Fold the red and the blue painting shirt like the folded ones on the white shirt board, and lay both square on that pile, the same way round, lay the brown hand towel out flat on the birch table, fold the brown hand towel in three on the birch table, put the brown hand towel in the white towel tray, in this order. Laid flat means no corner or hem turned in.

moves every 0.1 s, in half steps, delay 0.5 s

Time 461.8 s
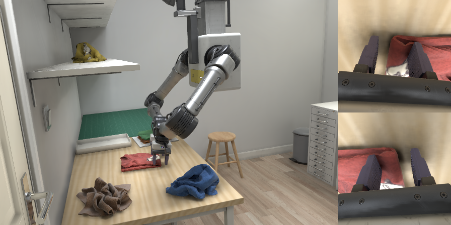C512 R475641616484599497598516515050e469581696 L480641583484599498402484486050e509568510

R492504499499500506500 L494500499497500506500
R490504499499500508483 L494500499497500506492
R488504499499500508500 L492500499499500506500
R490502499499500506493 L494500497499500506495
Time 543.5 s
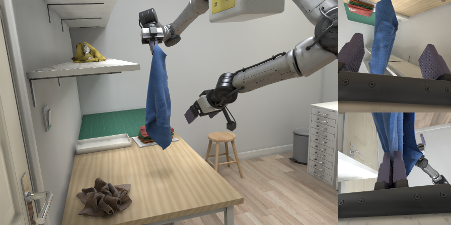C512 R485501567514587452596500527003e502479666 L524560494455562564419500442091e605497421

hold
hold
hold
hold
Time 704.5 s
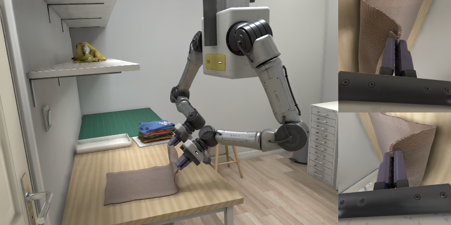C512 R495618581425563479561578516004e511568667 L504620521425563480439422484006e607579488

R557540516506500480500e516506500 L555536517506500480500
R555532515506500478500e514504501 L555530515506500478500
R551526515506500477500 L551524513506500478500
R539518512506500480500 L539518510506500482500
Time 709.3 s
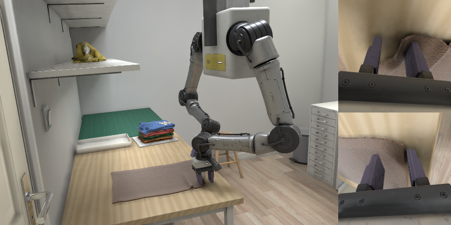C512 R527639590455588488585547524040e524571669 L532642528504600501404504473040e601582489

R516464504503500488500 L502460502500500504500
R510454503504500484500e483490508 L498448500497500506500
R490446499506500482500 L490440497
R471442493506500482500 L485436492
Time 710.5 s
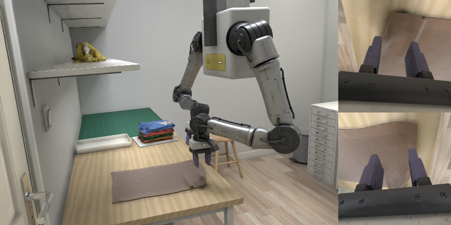C512 R521619589476597494593525526043e514567671 L528619526500600500404500473040e599582487

R433480485503502490500 L450480481
R431484483503500490500 L447484483
R435488484503500492500e460480480 L449488485
R441492486503500492500 L453490485
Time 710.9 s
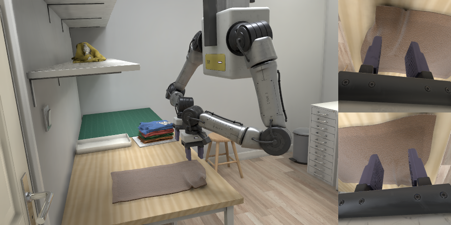C512 R508611586488599496595513527043e504563668 L520611523500600500404500473040e591583486

R453496489501500494500 L463494486
R467498491500500496500 L473498489
R484500496 L486500497
hold
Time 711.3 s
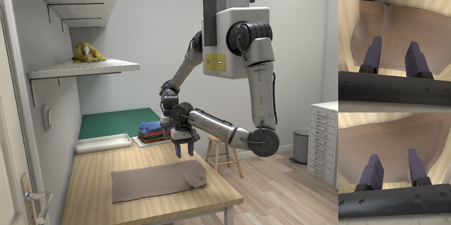C512 R494607582495600499596505527043e495560665 L509607520500600500404500473040e580584486

hold
R502500500
L502502498
L511508495504496500500
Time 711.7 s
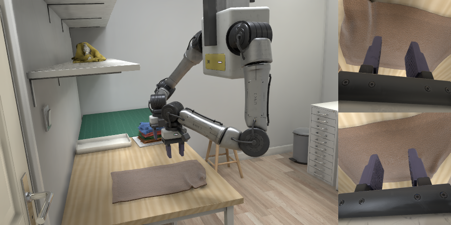C512 R483605580500600500596500526043e490557661 L501605517500600500404500473040e572583485

L519518492506494501500
L529528489510492501500
L540536484512488501497e566500498
L548542481514486503500
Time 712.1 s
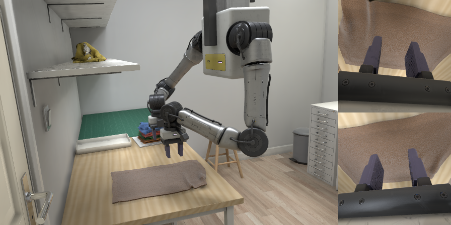C512 R483605580500600500596500527043e489557661 L500605517500600500404500473040e571583486

L550546481516486504500
L550546479516484502497
L550546479516484502497
L548542481516486504500
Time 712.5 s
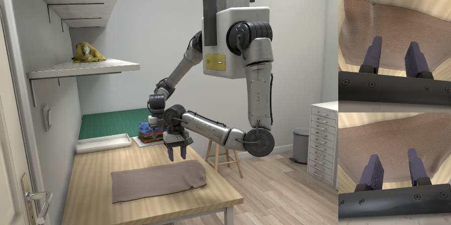C512 R483605580500600500596500527043e489557661 L504609515499600504405501469040e578583485

L544538482514488503500
L531530487510490501500
L521520490508494501500
L511510495
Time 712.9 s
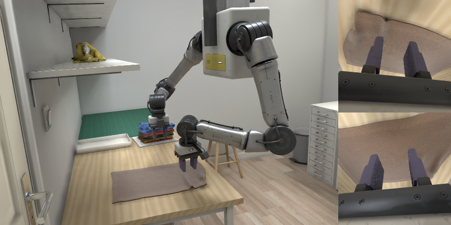C512 R483605580500600500596500527043e489557661 L515619511497599516409503459036e595581483

hold
hold
hold
hold
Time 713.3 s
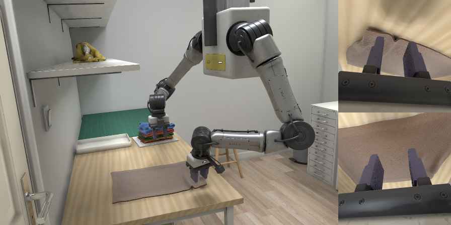C512 R483605580500600500596500527043e489557661 L524627507493596525413507451034e607578482

R506504501 L501498512498502500500e501504512
R512508503 L501496526494506501500e498506518
R521512508 L502496542490512501500e494508520
R527516509 L501494550488514503504
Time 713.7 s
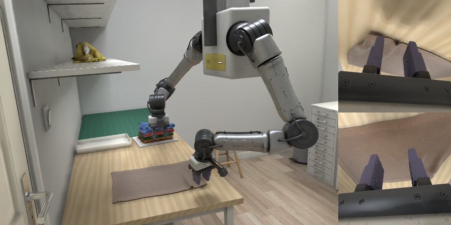C512 R483605580500600500596500526043e489557661 L525628506492596527413507450034e609577482

R533522509 L502494559488518503500
R539526510 L504496563486520503505
R541528510 L506498565483520504500
R543530510 L506498565483520504507
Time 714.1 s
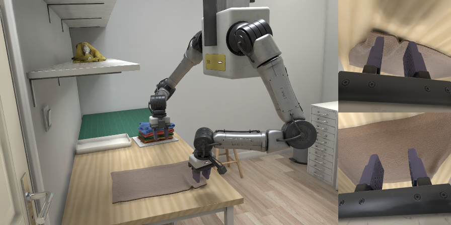C512 R484606580500600500596500526043e490557661 L526628510493597524412505453034e609577484

R543530510 L508498563486520503500
R543532510 L508500561486518503500
R549534511 L510504563488518501500e490508539
R553536511 L513508570492518499500e492508541
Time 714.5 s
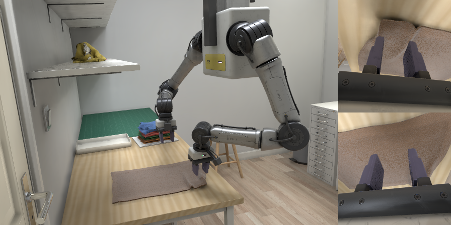C512 R492611582500600500596500526043e494559663 L526627523493599515406499466038e607580489

R559540512 L515514572496518500500e492506537
R559542512 L515520568496518500503
R551546509 L515526554496518500500
R537548508 L510530539496516500500
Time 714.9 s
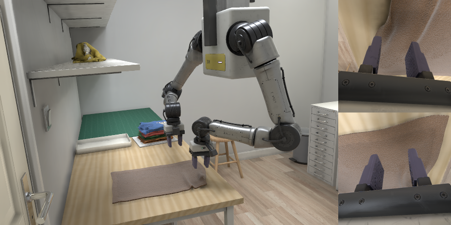C512 R502619584500600500596500527043e500562665 L528627537492600504402493480041e604582495

R522550502 L506534521498510500500
R510548501 L503536510
R504542500 L502534502
R502532500 L500526500
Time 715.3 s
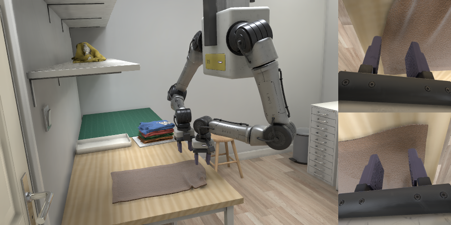C512 R515628587500600500596500526043e507566667 L532630552493600501400493495041e602583504

R500516500 L498514500
hold
hold
hold
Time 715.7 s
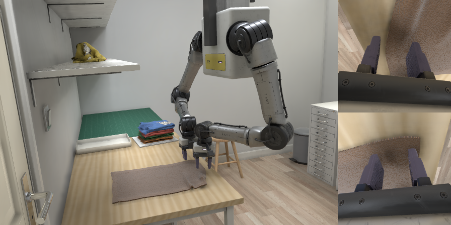C512 R519638588500600500596500526043e512569666 L533638557493600500400493501044e600584506

hold
R500504500
R500506502
R500508500
R500508500
R500508500500500500497
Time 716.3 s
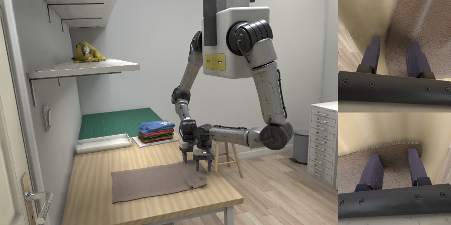C512 R519641588500600500596500527043e513570665 L533640557493600500400493501044e599584506

R500508500500500500509
R500506500
hold
hold
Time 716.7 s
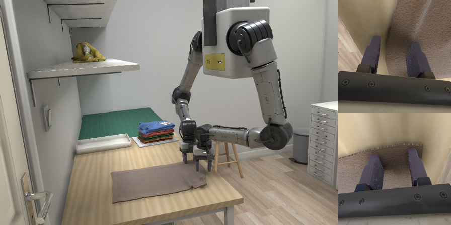C512 R519643588500600500596500527043e513570665 L533640557493600500400493501044e599584506

hold
hold
hold
L500502500
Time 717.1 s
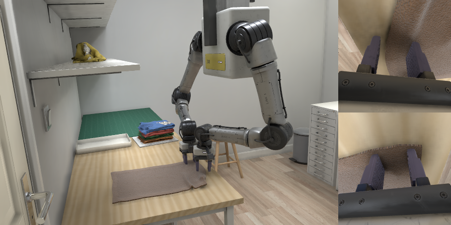C512 R519643588500600500596500527041e513570665 L533640557493600500400493501044e599584506

L500504500
L500506500
hold
L500502498
L500502498
L500504498
L500504500500500500494
L498502500500500502500
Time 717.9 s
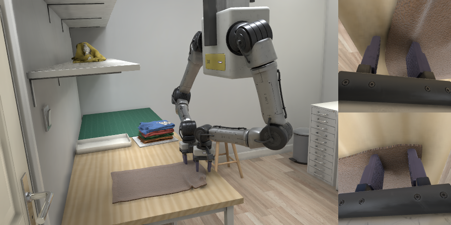C512 R519643588500600500596500527041e513570665 L532641557493600500400493501044e599584506

L496502500500500504489
L494500499500500504500
L494500499500500504486
L494500499500500504500
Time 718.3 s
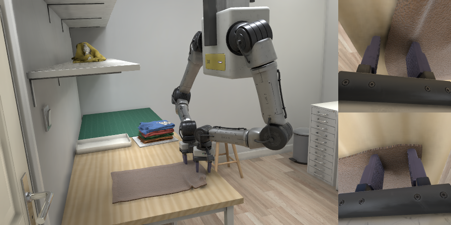C512 R519643588500600500596500527041e513570665 L532642557493600500400493501044e599584506

L494502499500500504494
L494502499500500504500
L496502500500500504495
L496502500502500504500
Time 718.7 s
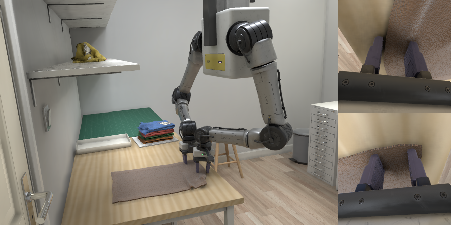C512 R519643588500600500596500527041e513570665 L532642557491600500400491501034e599584506

R500508500 L494502499502500504495
L494502499
L496502500500500502500
R500506500 L498504500
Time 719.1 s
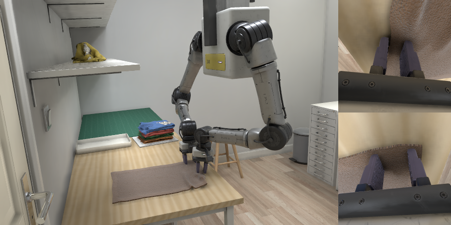C512 R519643588500600500596500527041e513570665 L530643557488599500401488501022e599584506

hold
hold
hold
R500508500
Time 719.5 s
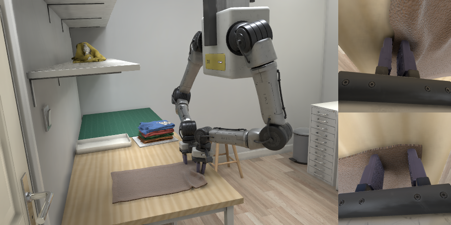C512 R519643588500600500596500527041e513570665 L529643557485599500401485501012e598584506

hold
R500506500
hold
L500496500500500498503
L500490500500500496500
L500488498499500494508
L502488498499500492500
L506490501501500490520
L512494499501500490500
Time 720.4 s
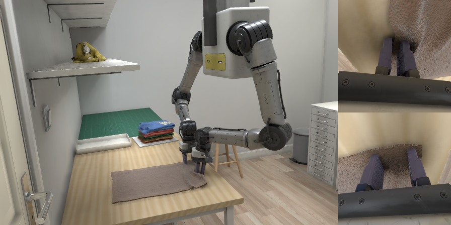C512 R519643588500600500596500527041e513570665 L529643557485599500401485501012e598584506

L516500498499500490516
L518504498499500490500
L512504499
L506502501500500496500
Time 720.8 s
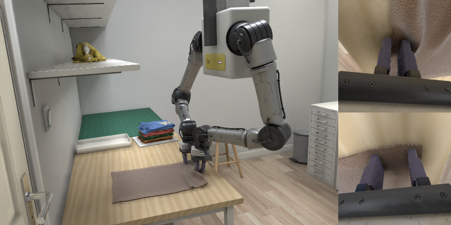C512 R519643588500600500596500527041e513570665 L529641557489599500401489501019e597584506

L502502500
hold
L500500498
hold
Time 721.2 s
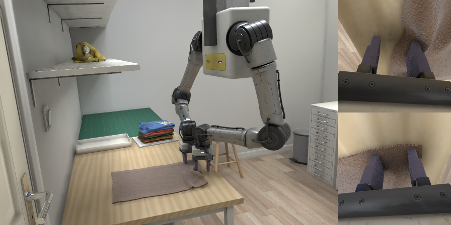C512 R519643588500600500596500527041e513570665 L532641557497600500400497501044e598584507

hold
hold
L500500498
hold
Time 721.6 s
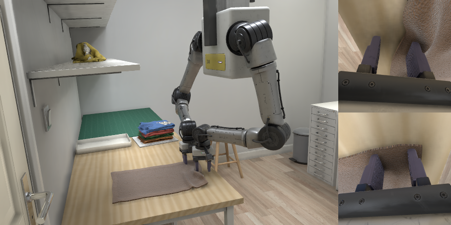C512 R519643588500600500596500527041e513570665 L532641557498600500400498501044e598584507

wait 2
L499490494500498500500
L495478489500494500500
L488466481500490498500
L482462474500488498500
L477472468500488498500
L474488461500488498500
L466496453498488500500
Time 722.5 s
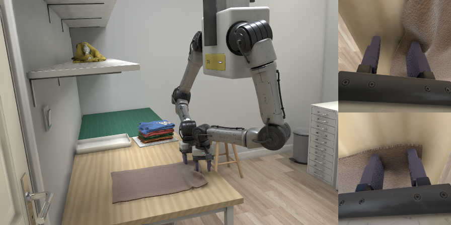C512 R519643588500600500596500527041e513570665 L532640556498600500400498500044e598584507

L465500448498488500500
L461500444500488500500
L461502442500490500500
L459502444500490500500
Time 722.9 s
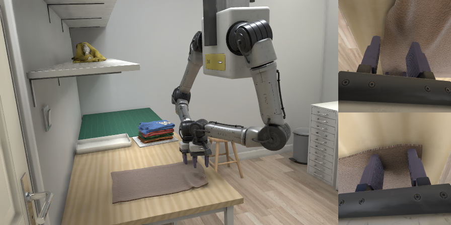C512 R519643588500600500596500527041e513570665 L529633551500600500400500492044e597584505

L461502450500490500500
L460504460500490500500
L463508468500492500500e474502499
L466522477e476502504
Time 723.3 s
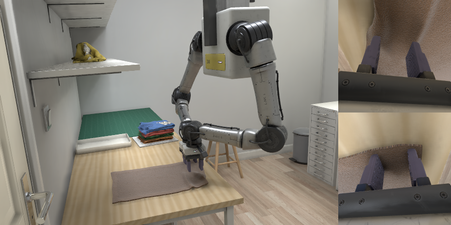C512 R519643588500600500596500527041e513570665 L521633540500600500402500483044e593585501

L473534483
L479534490
L484526494
L492514497
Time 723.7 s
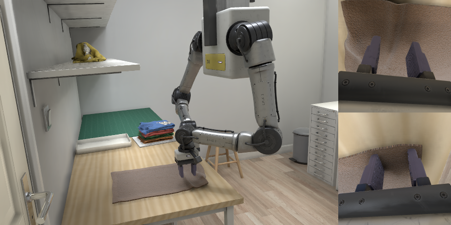C512 R519643588500600500596500527041e513570665 L512633529500600500403500475044e587585497

hold
hold
hold
hold
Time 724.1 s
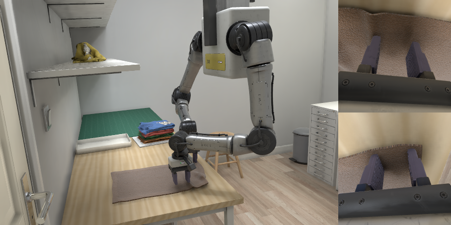C512 R519643588500600500596500527041e513570665 L506639525500600500404500474044e582586498

R500504500 L500502500
L500504500
hold
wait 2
L500502498
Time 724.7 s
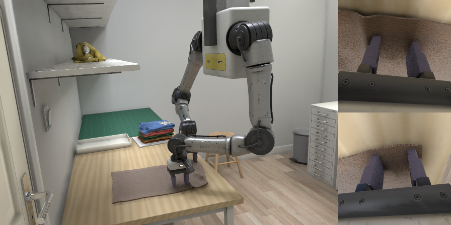C512 R519643588500600500596500527041e513570665 L505641525500600500404500474044e581586498

R502504500 L502502500
R508504503 L508502501
R516506506 L514502503
R525506507 L523502506
R533504509 L531502509
R537506512 L533504509
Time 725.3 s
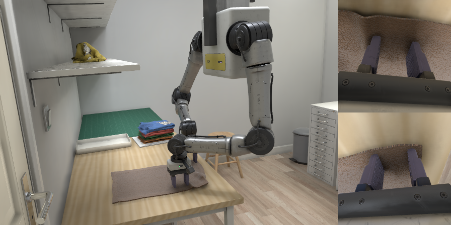C512 R519643588500600500596500527041e513570665 L505642525500600500404500474044e581586498

R535506511 L531504509
R533506511 L531502509
R537506512 L533502509
R539506512 L533504509
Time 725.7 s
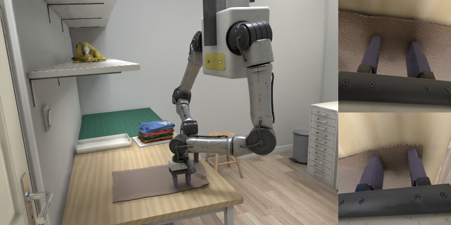C512 R521643588500600500596500527042e514570665 L507642525500600500404500474044e584586498

R537506512 L533504507
R535506511 L533502507
R535506511 L531504509
R531504509 L525504508
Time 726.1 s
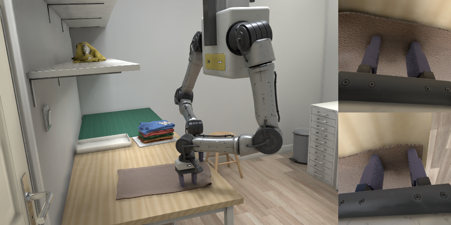C512 R528643590500600500596500526042e518570667 L514642527500600500404500474044e589585498

R523504508 L520504506
R514506505
L506504501
hold
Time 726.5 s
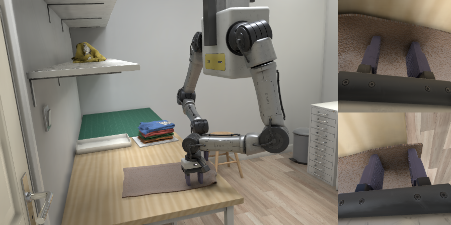C512 R535643592500600500596500526042e522571668 L521643529500600500404500474044e595584498

hold
hold
hold
R506506503
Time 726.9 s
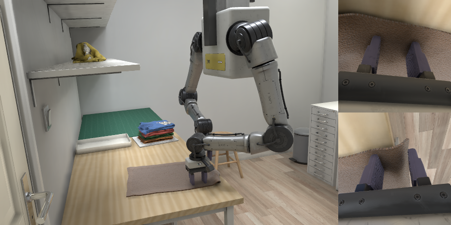C512 R539643593499600500596501526042e524571669 L524643530500600500404500474044e598583498

R506508503
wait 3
L504486500500500502497
L508472501497500506500
L510460503497500512500
L512452503496500516500
L522462506494498520495
L533478507492498523496
L549488511491500527500
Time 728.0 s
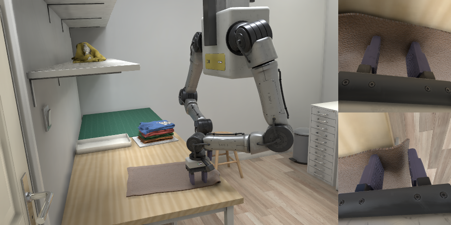C512 R539643593499600499596501527042e524571669 L525642530499600500404499474044e599583497

L559490512491500527500
L567492513493500527500
L567494513493500529497
L565496512491500529500
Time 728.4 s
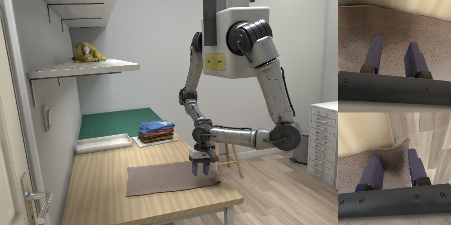C512 R538643593499600499596501527042e524571669 L527633531487599496405487473039e606581496

L559496512491500527500
L555502509491500527500
L556510507491500529497
L552516507491500529500
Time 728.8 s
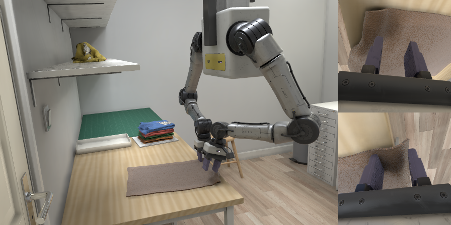C512 R539643593499600499596501527042e524571669 L539630533467594491409466475037e622574494

L548522505491500527500
L538526504491500527500
L528530505491500527500
L516534504493500525500
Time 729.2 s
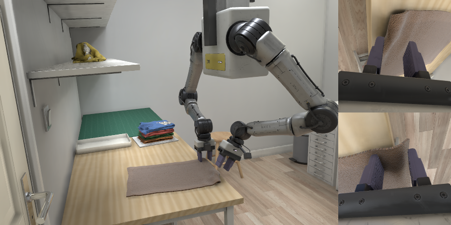C512 R539643593499600499596501526042e524571669 L553630536448584485419446477034e637564494

L508536501494500523500
L502532500494500518500
L500524500497500514500
L500514498
